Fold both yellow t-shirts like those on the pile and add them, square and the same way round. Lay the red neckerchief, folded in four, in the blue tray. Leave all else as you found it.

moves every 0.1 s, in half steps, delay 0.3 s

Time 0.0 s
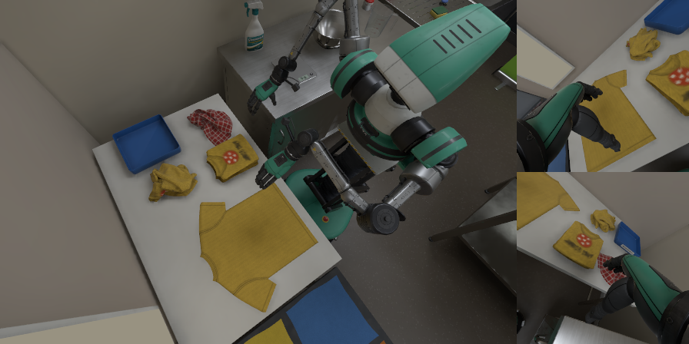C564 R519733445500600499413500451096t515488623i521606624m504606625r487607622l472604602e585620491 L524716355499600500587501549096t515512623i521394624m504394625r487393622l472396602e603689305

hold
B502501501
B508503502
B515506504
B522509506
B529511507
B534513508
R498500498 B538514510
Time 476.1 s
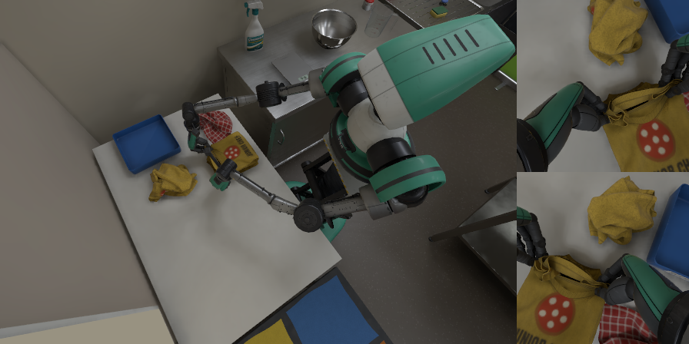C564 R458761401566575501433559455000t515536625i521551626m504552626r487547622l472549610e522698433 L475758373526577558568442545000t514464626i523449626m504452625r488453622l472451609e554703312

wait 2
Rt504535484 Lt505463482i496520490l500499500
Rt502523491i499491496m501497497r499507501l499505500 Lt503475490i498508497m500501498r499494500l499495500
Rt500501498i499508499m500509498r499515501l498516501 Lt501498497i499492500m500491499r499480502l498484501
Rt499487500i499517500m500514499r500518500l499523500 Lt501514499i499484500m500479500r500481500l500477500
Rt499484500i499519499m500517499r501516499l501516499 Lt501517499i499482498m500481500l501484500
Rt500486500r501510499 Li499486499r501492498l501492499
Rt500495500i500505500m500505500l501503500 Lt500505500i499494500l501497499
Rr500502500 Li500499500r500497500
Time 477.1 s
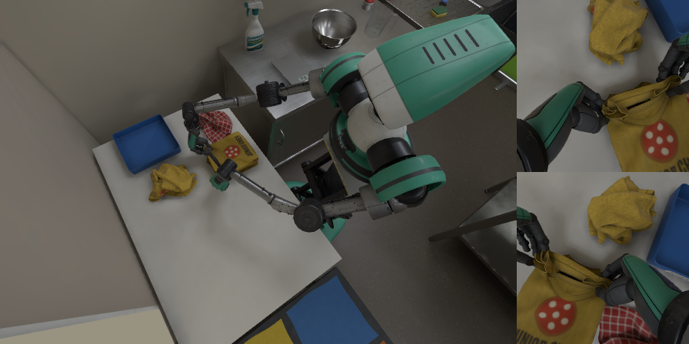C564 R458761401566575501433559455018t515530624i521563626m504563625r487564622l471568610e522698433 L476759373527577558568443545017t515469624i522438626m504436625r487434623l471432610e554703312

Rt500501500i500499500 Li500501500
Lt500499500l500499500
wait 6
R494498504498500504500 L502498492498500502500
R486498508498498508500 L503498484494500506500
R480496515496498514500 L505496476490502508500
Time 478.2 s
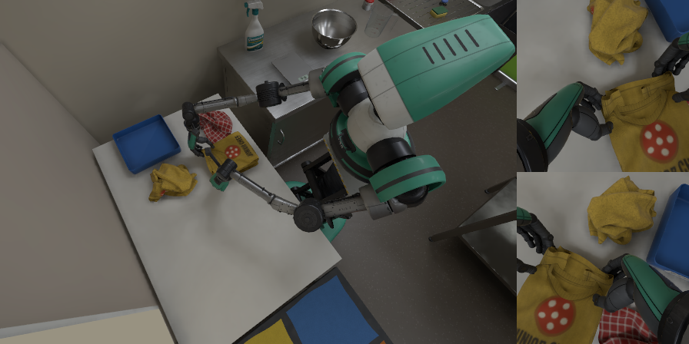C564 R458761401566575501433559455034t515522624i521571625m504571625r487571622l472573610e522698433 L476759373527577558568443545034t515477624i521429625m504429625r487429622l472427609e554703312

R479494517497498518500 L509492474488502510500
R481494523497498518500 L511490474486502510500
R487492522497496516500 L513488478486502510500
R491486524497496516500 L515484479488504510500
R493480526497498516500 L519480481488504508500
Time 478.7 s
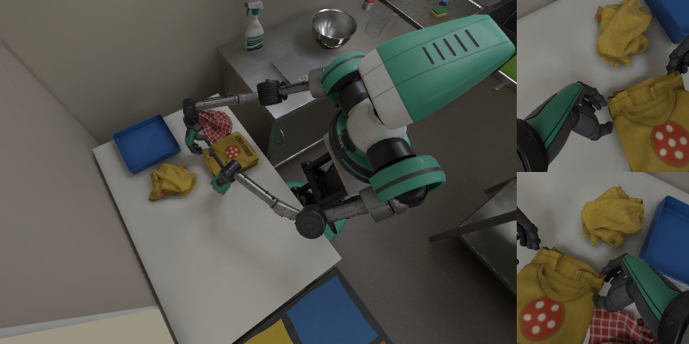C564 R453760404557582500428550452034t515522624i521571625m504571625r487571622l472573610e523699436 L477758368522583551572451549034t515477624i521429625m504429625r487429622l472426609e555704307

R497474526497498516500 L522476485486502508500
R501472524497498516500 L522472489486502508500
R503472520496498514500 L520472495488502508500e499488480
R505474516496498514500 L518474499488502508500
R508474512494498512500 L516474503488502508500
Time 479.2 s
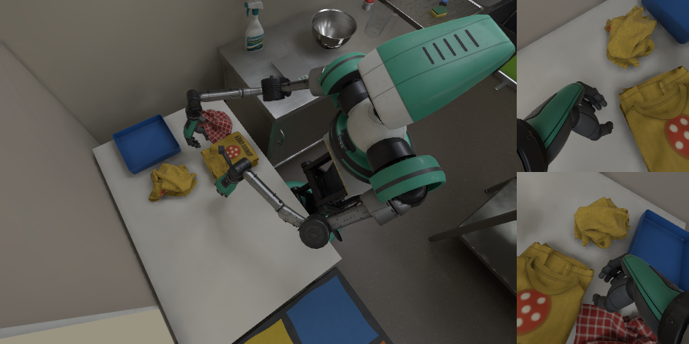C564 R450755411543590498422536449034t515522624i521571625m504571625r487571622l472573610e528703448 L482752362514591539578465552034t515477624i521429625m504429625r487429622l472426609e558704298

R512474512494498512500 L516474505488502508500
R514474514496498512500 L516472507490502510500
R516474511496500512500 L518472509490500510500
R516472511494500512500 L520472511490500508500
R518472513494498512500 L520474511490502508500
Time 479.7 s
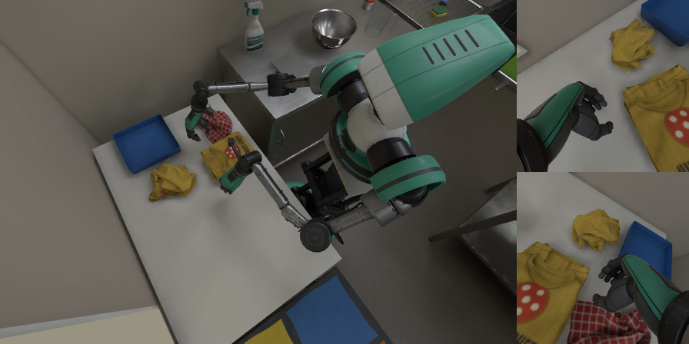C564 R452749415531595495419524446034t515522624i521571625m504571625r487571622l472573610e535706457 L486745363506595529581478554034t515477624i521429625m504429625r487429622l472426609e558702295

R518474513494498512500 L518476511490502508500
R518478509496500510500 L516478509492500508500
R514484508498500506500 L514482508494500504500
R510488504498500504500 L508488504496500502500
L504494502498500502500
